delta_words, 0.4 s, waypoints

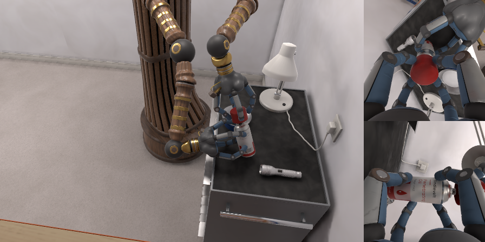R 243 935 766, 98 -13 12, -7 -91 -41, 80, tips 0 -51 177, 50 -5 177, -5 49 178, -48 6 177. L 224 832 805, 34 87 -35, -94 29 -18, 58, tips 0 39 178, 39 0 178, 0 -39 178, -39 0 178. Camera 2005, 0 74 68, 100 0 0

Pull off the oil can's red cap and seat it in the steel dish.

R up 1 tipaway 0 close 15t499524491i464525483m525466483r533475483 L left 2 up 8 away 4 tipaway 0 close 15t500474487i465500481m500535480r536501480
